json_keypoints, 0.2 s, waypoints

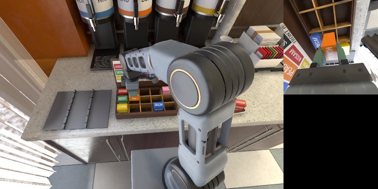R 425 174 130, 0 0 -100, -100 1 0, 32. Base. Head -4 53. Camera 14 161 645, 60 -4 -80, -7 -100 0
{"arm": {"points": [424.9, 173.4, 250.0, 451.2, 173.5, 130.0, 399.0, 174.0, 129.9]}, "base": [0.0, 0.0, 0.000], "head": [-0.071, 0.925]}

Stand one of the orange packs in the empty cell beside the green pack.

{"arm": {"points": [425.0, 174.0, 219.9, 450.3, 174.6, 99.9, 400.0, 175.0, 99.9]}, "base": [-0.1, 0.0, 0.000]}
